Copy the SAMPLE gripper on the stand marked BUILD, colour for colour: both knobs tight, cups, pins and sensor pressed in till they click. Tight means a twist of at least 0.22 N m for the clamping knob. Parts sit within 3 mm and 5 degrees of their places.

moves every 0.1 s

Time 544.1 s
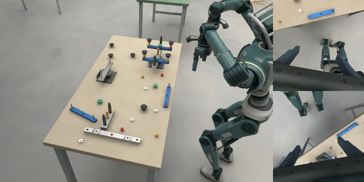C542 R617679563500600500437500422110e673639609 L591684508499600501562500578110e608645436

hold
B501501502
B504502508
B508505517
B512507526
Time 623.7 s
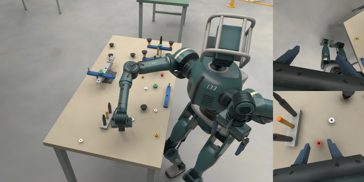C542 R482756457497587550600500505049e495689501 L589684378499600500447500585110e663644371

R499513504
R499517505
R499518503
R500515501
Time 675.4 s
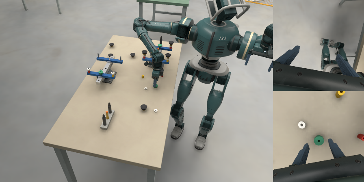C542 R537759555499600500528500596058e508678619 L671684503499600499413500548110e740643531

R499517501
R499518501e499514499
R500515500
R500510500
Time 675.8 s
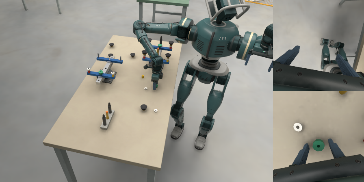C542 R537766556499600500528500596058e508683618 L671684503499600499412500548110e740643531

R500504499
R500502500
hold
hold
R500500500500500499460
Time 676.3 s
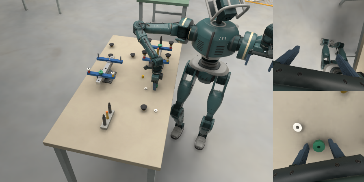C542 R537767556499600500528500596058e508683618 L671684503499600499413500548110e740643531

R500500500500500499460
R500500500500500500460
R500500500500499500460
R500500500500499500465
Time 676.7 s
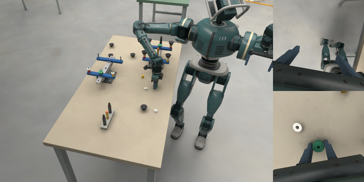C542 R537767556500600500528500596033e508683618 L671684503499600499413500548110e740643531

hold
R499498501
R495487504
R488476507
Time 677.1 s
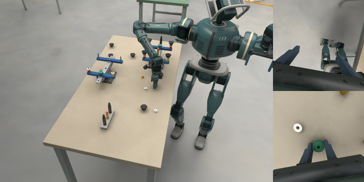C542 R537766556500600500527500596033e508683620 L671684503499600499413500548110e740643531

R476472514
R466475521
R461476524501501501500
R461476524
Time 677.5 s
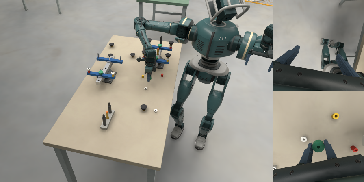C542 R524753564500600500528500596033e509683636 L671684503499600499413500548110e740643531

R460476524
R460476524
R460476525
R460476524
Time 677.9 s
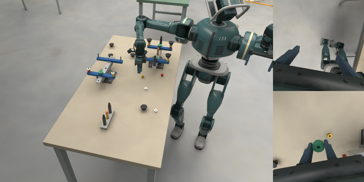C542 R507743574500600500528500596033e513686649 L671684503499600499413500548110e740643531

R460477524
R460476524
R460476525
R459476525
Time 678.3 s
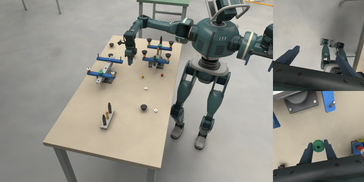C542 R490733585500600500528500596033e516688654 L671684503499600499413500548110e740643531

R459478525
R459481525
R457488525501500501500
R456496526
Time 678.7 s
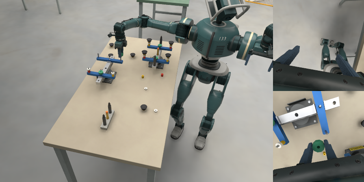C542 R475725595501600500528500596033e516687654 L671684503499600499413500548110e740643531

R455504527
R457508526
R464509522
R473507516
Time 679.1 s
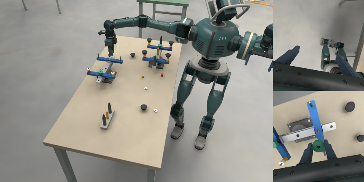C542 R456727607501600500528500596033e514686651 L671684503499600499413500548110e740643531

R485504508
hold
R499500500
hold
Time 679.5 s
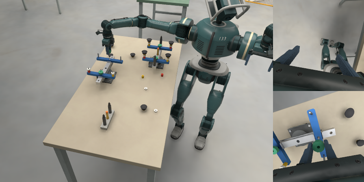C542 R452728609500600500528500596033e514686649 L671684503499600499413500548110e740643531

R500502500
R500509500
R500517500
R501520500
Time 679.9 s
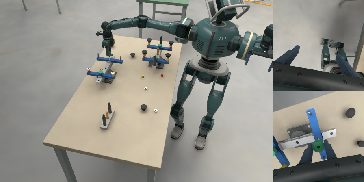C542 R452732609500600500528500596033e514686650 L671684503499600499413500548110e740643531

R501520500
R500515500
R500510500
R500509500
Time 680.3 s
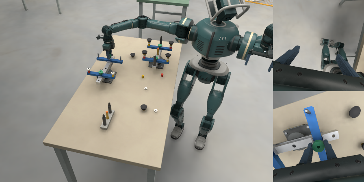C542 R452738609500600500528500596033e514687651 L671684503499600499413500548110e740643531

R500510500
hold
R499503500
hold
hold
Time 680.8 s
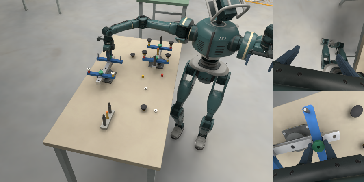C542 R452741609500600500528500596033e514687651 L671684503499600499413500548110e740643531

R499503500500521500500
R499503500500543500500
R499503500500554501500
R499503500499555501500
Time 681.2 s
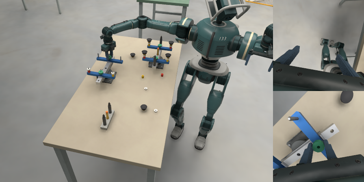C542 R452741609500600500563500578033e514687651 L671684503499600499413500548110e740643531

R499503500499555501500
R499503500499554501500
R499503500499555501500
R499502500499555501500
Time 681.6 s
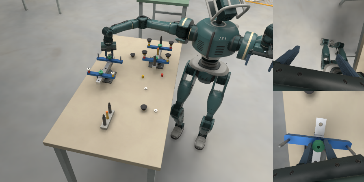C542 R452741609500600500600500501033e514687651 L671684503499600499413500548110e740643531

R499502500499555501500
R499502500499555501500
R499502500499555501500
R499502500499555501500
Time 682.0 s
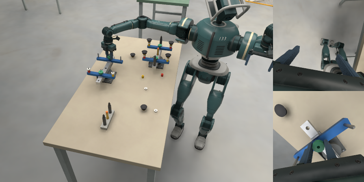C542 R452741609500600500571500429033e514687651 L671684503499600499413500548110e740643531

R499502500500555501500
R499502500500555500500
R499502500499554501500
R499502500499555501500
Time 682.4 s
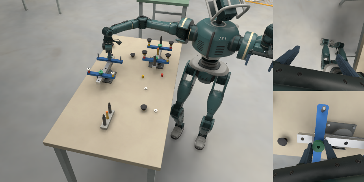C542 R452741609500600500509500400033e514688651 L671684503499600499413500548110e740643531

R499502500499555500500
R499502500499555500500
R499502500499555501500
R499502500499555501500
